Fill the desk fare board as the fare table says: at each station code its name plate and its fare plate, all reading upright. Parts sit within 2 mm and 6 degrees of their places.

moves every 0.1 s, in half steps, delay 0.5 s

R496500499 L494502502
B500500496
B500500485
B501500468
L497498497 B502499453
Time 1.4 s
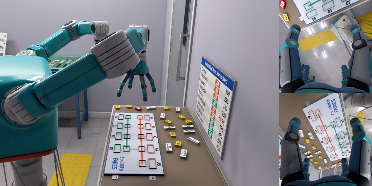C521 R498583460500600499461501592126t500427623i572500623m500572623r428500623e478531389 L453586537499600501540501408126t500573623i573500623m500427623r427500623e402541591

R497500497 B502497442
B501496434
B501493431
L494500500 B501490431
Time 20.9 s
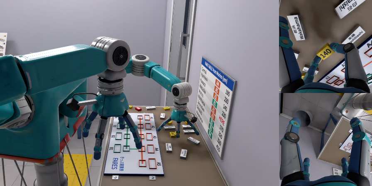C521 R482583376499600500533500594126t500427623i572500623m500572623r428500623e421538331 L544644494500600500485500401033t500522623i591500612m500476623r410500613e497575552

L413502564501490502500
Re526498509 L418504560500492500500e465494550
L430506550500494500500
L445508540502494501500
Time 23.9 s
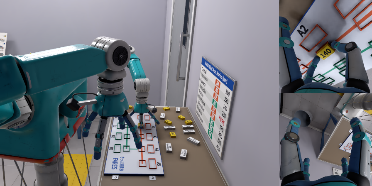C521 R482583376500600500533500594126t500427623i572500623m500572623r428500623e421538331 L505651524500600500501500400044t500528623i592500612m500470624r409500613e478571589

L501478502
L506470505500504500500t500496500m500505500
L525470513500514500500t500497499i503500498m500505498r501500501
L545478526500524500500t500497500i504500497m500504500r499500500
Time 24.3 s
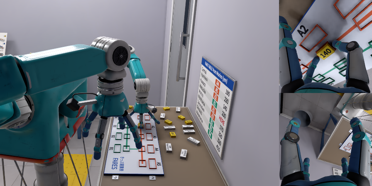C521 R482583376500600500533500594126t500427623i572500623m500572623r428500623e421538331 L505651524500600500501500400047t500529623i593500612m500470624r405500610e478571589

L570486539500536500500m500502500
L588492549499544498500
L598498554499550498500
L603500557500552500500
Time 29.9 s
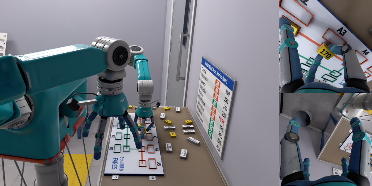C521 R482583376500600500533500594126t500427623i572500623m500572623r428500623e421538331 L506646499500600501600500495021t500516623i589500615m500482624r410500614e492569568

hold
hold
L497502505
L496504507
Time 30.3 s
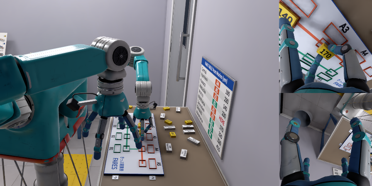C521 R482583376500600500533500594126t500427623i572500623m500572623r428500623e421538331 L506646498500600500600500500021t500516623i589500615m500482624r410500614e492570567

L495508506
L494512502
L496514501
L496512501
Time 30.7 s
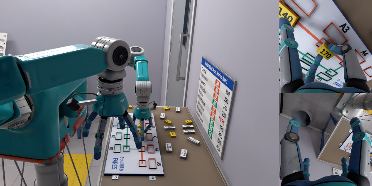C521 R482583376500600500533500594126t500427623i572500623m500572623r428500623e421538331 L506647498500600500600500501021t500516623i589500615m500482624r410500614e492570567

L498510501
L496508499
L496504499
L496502501t500498500m500504499
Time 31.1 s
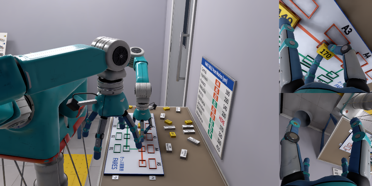C521 R482583376500600500533500594126t500427623i572500623m500572623r428500623e421538331 L505649499500600500600500501021t500516623i589500615m500482624r410500614e492571568

Lt500499500i501500499m500501500
Lt500501500i501500500m500499500
Lt500502500m500498500
Lt500503499m500497499
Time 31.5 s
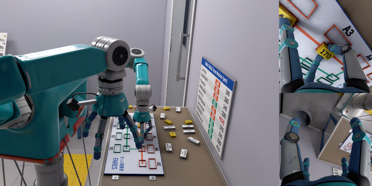C521 R482583376500600500533500594126t500427623i572500623m500572623r428500623e421538331 L505651499500600500600500501021t500516623i589500615m500482623r410500614e492572568

Lt500504500m500495500
Lt500506500i504500497m500495500r497500498
Li505500496r495500496
Li505500496
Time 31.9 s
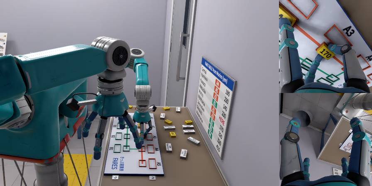C521 R482583376500600500533500594126t500427623i572500623m500572623r428500623e421538331 L505651499500600500600500501024t500518624i589500615m500481624r410500614e492572568

Li503500497r497500497
Lt500503500i503500497
L498494501i503500497r497500497
L498488501r498500498
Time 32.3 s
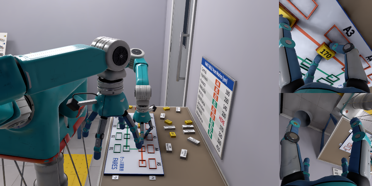C521 R482583376500600500533500594126t500427623i572500623m500572623r428500623e421538331 L505651499500600500600500501033t500522623i592500612m500476624r407500612e492572568

L499478502
L501470510t500504500m500496499
L509470529500496500500t500506500m500493499r498500498
L519476551500492500500m500493500
L534486578500490500500r498500498e474492545
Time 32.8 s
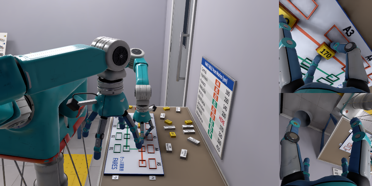C521 R482583376500600500533500594126t500427623i572500623m500572623r428500623e421538331 L505650499500600500600500501036t500525623i593500611m500476624r407500611e492572568

L542494598500486500500r498500498e469496549
L545498608500484500500r498500498e466498548
L548498611502484499500
L551498612502486499500
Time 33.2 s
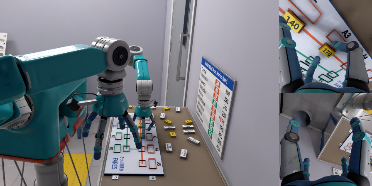C521 R482583376500600500533500594126t500427623i572500623m500572623r428500623e421538331 L508645505500600500600500503047t500530623i593500611m500470623r408500612e489568573

L549498613500486500500r496500497
L549498613499484498500
L549498613499484498500
L549498613500484500500r497500497
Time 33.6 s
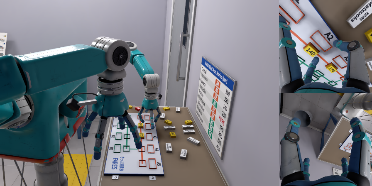C521 R482583376499600500533500594126t500427623i572500623m500572623r428500623e421539331 L519644527499600500599500514050t500531623i593500611m500468623r410500614e479566586

L548498611502484499500r497500497
L547500609502484499500r497500497
L544504604500486500500
L535506588500488500500
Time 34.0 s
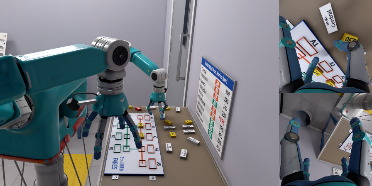C521 R482583376500600500533500594126t500427623i572500623m500572623r428500623e421538331 L531644551500600500597500526050t500531623i593500611m500468623r407500611e471566594

L527506567501492498500
L514504540501494498500
L504502520
hold
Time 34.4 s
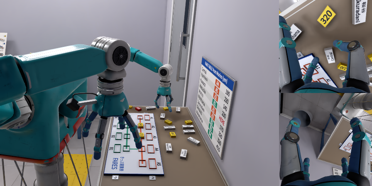C521 R482583376500600500533500594126t500427623i572500623m500572623r428500623e421538331 L542645575499600500593501537050t500531623i593500611m500468623r407500611e471569595

hold
hold
L498510501
L500524500500498500500
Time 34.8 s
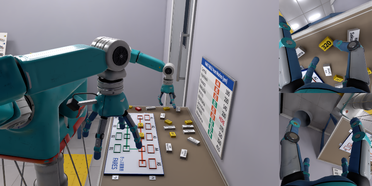C521 R482583376500600500533500594126t500427623i572500623m500572623r428500623e421538331 L546646585500600500591500541050t500531623i593500611m500468623r407500611e472572594

L498528499
L496524499
L494516500
L494510500t500496500m500504500
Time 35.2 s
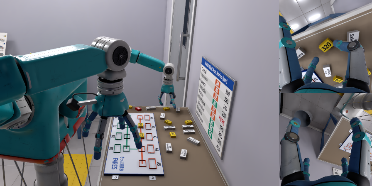C521 R482583376500600500533500594126t500427623i572500623m500572623r428500623e421538331 L547647585500600500591500541050t500531623i593500611m500468623r407500611e473572594

L496504499t500489500m500512500
L496500499t500489500m500512500
Lt500498500i502500498m500504499r497500497
Lt500499499i501500499m500504498r499500499
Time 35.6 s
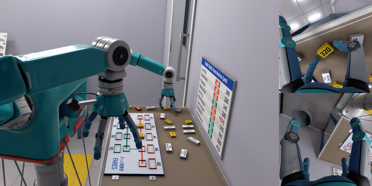C521 R482583376500600500533500594126t500427623i572500623m500572623r428500623e421538331 L547653585500600500591500542050t500531623i593500611m500468623r407500611e474575593

Lt500496499m500505498
Lt500495499i501500500r499500499
L494490500r499500499
L494480500t500497499
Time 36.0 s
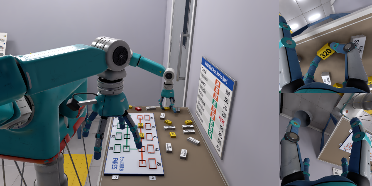C521 R482583376500600500533500594126t500427623i572500623m500572623r428500623e421538331 L547654585500600500591500542034t500523623i593500611m500476624r407500611e474575593

L493468498500504500500i499500501e524496476
L489460493500508500500i497500502
L479458477500518500500
L462468463500532500500i499500501r498500498
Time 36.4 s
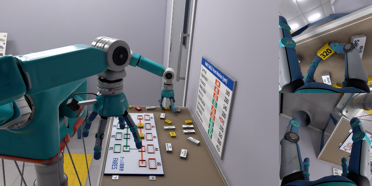C521 R482583376500600500533500594126t500427623i572500623m500572623r428500623e421538331 L547654585500600500591500542033t500523623i593500612m500476623r409500613e474575593

L444480446500550500500i499500500
L434492432500564500500
L427498424500572500500
L422498421500574500500
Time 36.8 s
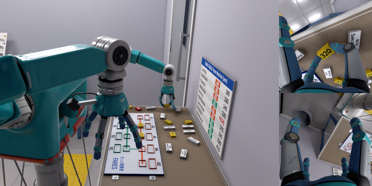C521 R482583376500600500533500594126t500427623i572500623m500572623r428500623e421538331 L545646583499600500594501535033t500523623i590500613m500476623r409500613e472570594

L419498420500574500500
L421498419500572500500
L422500421500572500500
L422500421500574500500
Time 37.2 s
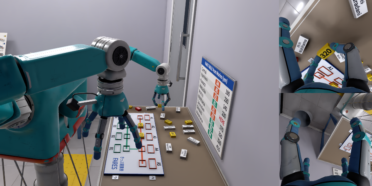C521 R482583376499600500533500594126t500427623i572500623m500572623r428500623e421538331 L532644570500600500600500491033t500523623i589500614m500476623r411500615e465566599

L422500421500574500500e532504480
L422498421501574502500
L424502421501572502500
L427506424500568500500
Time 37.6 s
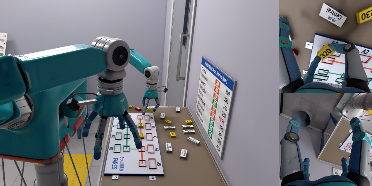C521 R482583376499600500533500594126t500427623i572500623m500572623r428500623e421538331 L515644552500600501580500440033t500523623i589500613m500476623r411500615e462564601

L437508437500558500500
L452508452500544500500
L468506470501528502500
L483504486499514502500
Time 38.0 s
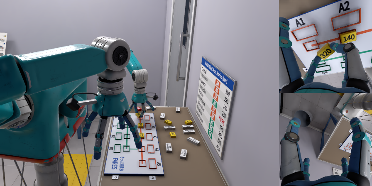C521 R482583376500600500533500594126t500427623i572500623m500572623r428500623e421538331 L499644535500600501536500407033t500523623i589500613m500476623r411500615e467565598

L493500496
hold
hold
hold
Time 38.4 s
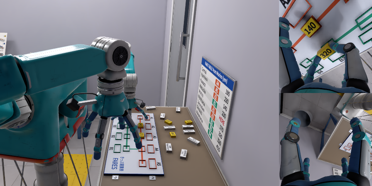C521 R482583376500600500533500594126t500427623i572500623m500572623r428500623e421538331 L489646525500600500503500400033t500523623i589500613m500476623r411500615e473568593

L498508501
L498516501
L496516501
L496514501
L498512499
L498508499
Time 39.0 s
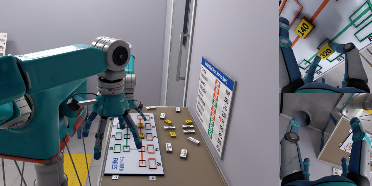C521 R482583376500600500533500594126t500427623i572500623m500572623r428500623e421538331 L488646524500600500501500400033t500523623i589500613m500476623r411500615e474568593

Le512502490
L496502501m500503499r497500498
L496500501501500498500t500499500m500501500r499500499
Lt500501500m500499500r499500500
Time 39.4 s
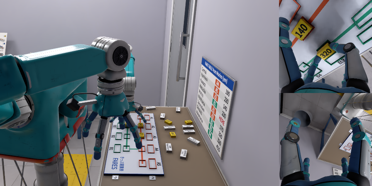C521 R482583376500600500533500594126t500427623i572500623m500572623r428500623e421538331 L488650524500600500501500400033t500523623i589500613m500476623r411500615e474571592

Lt500502500m500498500
Lt500504500m500497500r501500501
Lt500505500m500495500
Li502500499m500497500r498500498
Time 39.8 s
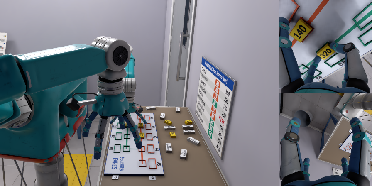C521 R482583376500600500533500594126t500427623i572500623m500572623r428500623e421538331 L488651524500600499501499400033t500523623i589500613m500476623r411500614e475570592

Li504500497r495500496
Li504500497r494500495
L498494499i504500497r494500495
L498488501r497500497
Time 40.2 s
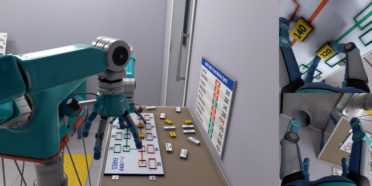C521 R482583376500600500533500594126t500427623i572500623m500572623r428500623e421538331 L488651524501600500501500400039t500526623i589500613m500474624r411500615e475570592

L497478503i502500498r497500497
L498470509500504500500t500499500i502500499m500501500r496500497
L504470526500514500500t500497499i500500501m500505499r497500497
L508476548500524500500t500497500i501500499m500503500r496500496
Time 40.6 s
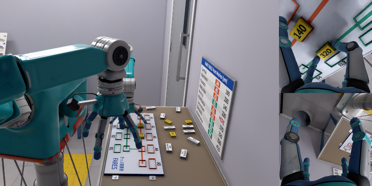C521 R482583376500600500533500594126t500427623i572500623m500572623r428500623e421538331 L488651524501600500501500400044t500529623i593500611m500472624r408500612e475570592

L513488571500534500500t500497499i498500501m500504499r499500499
L518496588500544500500t500499500i501500499m500499500r498500498
L522498600502550499500i503500497m500499500r499500499
L522498602502552499500i503500497
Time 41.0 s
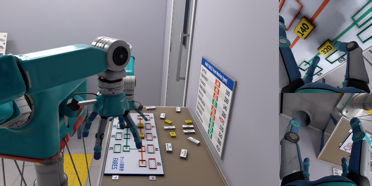C521 R482583376500600500533500594126t500427623i572500623m500572623r428500623e421538331 L489646525501600500498500400043t500528623i596500608m500472623r407500611e471566594

L523498604500552500500i503500497
L523500604500552500500i502500498
L522502602502552499500i502500498
L521504596502550499500
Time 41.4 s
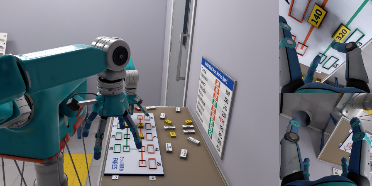C521 R482583376500600500533500594126t500427623i572500623m500572623r428500623e421538331 L493644541500600499471500404037t500525623i593500611m500475623r404500609e456562604

L518506580500542500500i502500498
L513508563500534500500i502500498
L505506538502522499500i502500498
L501502518502510499500i502500498
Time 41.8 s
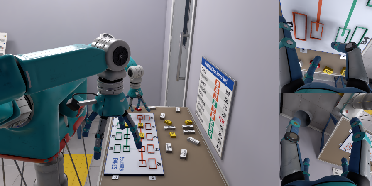C521 R482583376500600500533500594126t500427623i572500623m500572623r428500623e421538331 L499644564500600499438500422038t500526623i593500611m500474623r404500608e444559609

hold
L499500502500502500500
Li504500497
hold
